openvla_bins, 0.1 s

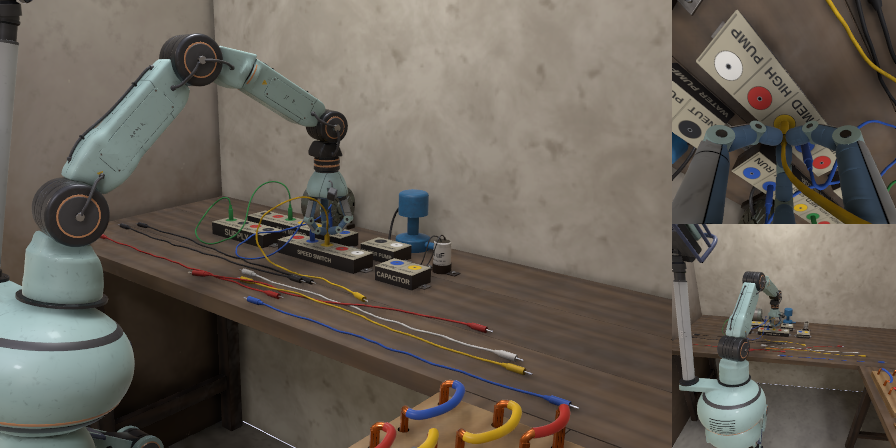R -20 22 1805, 0 96 27, -93 -10 36, 6, tips 0 -11 133, 9 6 133, -10 6 133. Base. Camera 560, -1 -96 -26

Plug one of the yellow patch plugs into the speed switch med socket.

128 128 128 128 128 128 5 128 124 129 132 130 129 124 130 129 128 128 128
